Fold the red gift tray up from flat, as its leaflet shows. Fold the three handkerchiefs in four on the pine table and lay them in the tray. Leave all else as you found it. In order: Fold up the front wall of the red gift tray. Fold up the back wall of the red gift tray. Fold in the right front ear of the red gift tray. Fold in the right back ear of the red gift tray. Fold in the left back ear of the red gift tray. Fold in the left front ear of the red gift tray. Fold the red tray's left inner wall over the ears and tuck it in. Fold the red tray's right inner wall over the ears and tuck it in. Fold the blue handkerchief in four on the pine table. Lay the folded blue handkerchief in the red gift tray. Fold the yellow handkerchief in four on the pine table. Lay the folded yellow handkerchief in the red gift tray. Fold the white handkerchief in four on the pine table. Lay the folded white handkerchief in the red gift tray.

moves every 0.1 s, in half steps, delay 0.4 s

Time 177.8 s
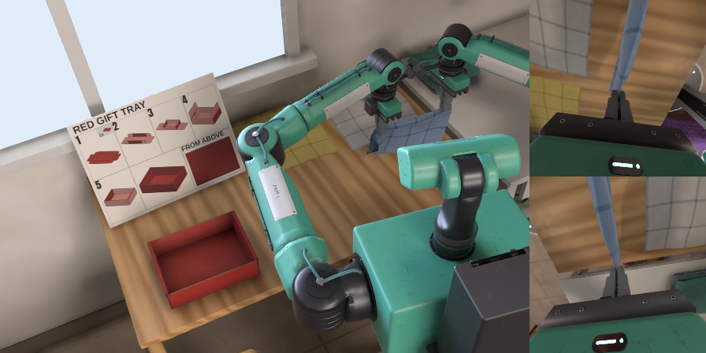C546 R599781578500600500460500591002e676744527 L552781557500600500540500409002e475742507

hold
hold
R499498498
hold
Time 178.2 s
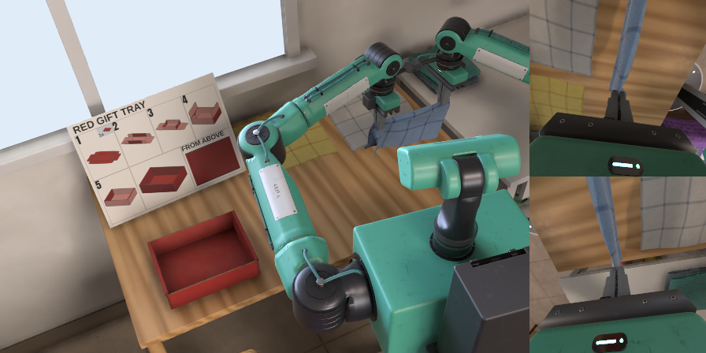C546 R598778580500600500460500591002e673743529 L551778559500600500540500409002e476741507

hold
hold
hold
hold
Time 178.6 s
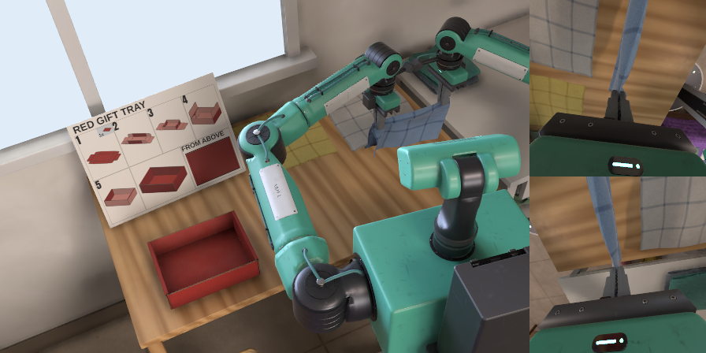C546 R598778580500600500460500591002e673743529 L551778559500600500540500409002e476741507

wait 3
R499504496 L498504494
R500510494 L499510492
R503516491 L503516491
R504522486 L505522488
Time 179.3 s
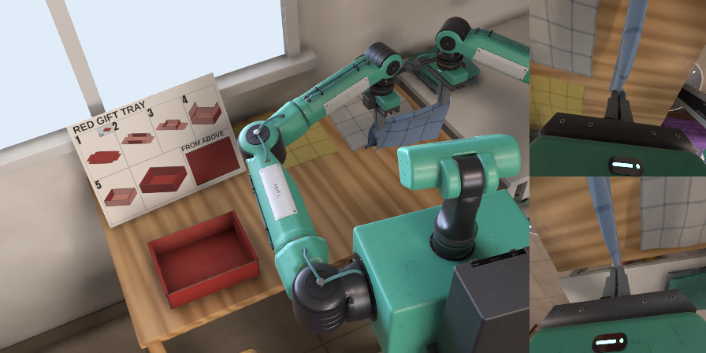C546 R598778580500600500460500591002e673743529 L551778559500600500540500409002e476741507

R505528484 L505528484
R507530481 L505532482
R507530477 L508532479
R508530474e518510490 L509530476e496512499
